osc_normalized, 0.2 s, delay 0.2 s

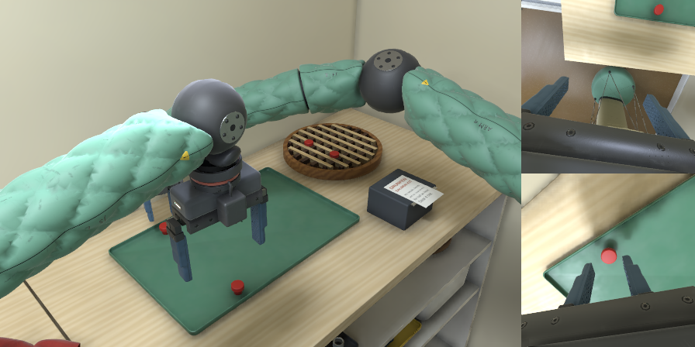R 943 94 66, 0 0 -100, -22 -98 0, 42. L 507 183 297, 0 0 -100, 0 -100 0, 110. Camera 32 442 769, 69 -48 -54, -59 -81 -4

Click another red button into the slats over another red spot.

[0.001, -0.006, -0.087, 0.000, 0.000, 0.000, 0.23, 0.000, 0.001, 0.000, 0.000, 0.000, 0.000, -1.00]
